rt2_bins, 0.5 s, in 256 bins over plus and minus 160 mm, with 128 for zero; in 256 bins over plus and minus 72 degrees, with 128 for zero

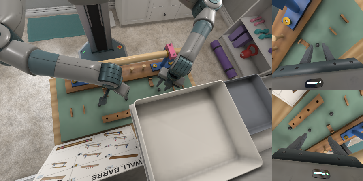R 639 37 132, -9 7 -99, -71 -70 1, 97. L 652 314 67, 0 -1 -100, 67 75 -1, 43. Base. Camera 838 16 772, -27 18 -95, 25 96 11

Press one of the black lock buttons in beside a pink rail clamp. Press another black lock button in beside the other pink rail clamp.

0 143 156 84 123 122 147 62 129 127 125 128 128 127 170 128 128 128
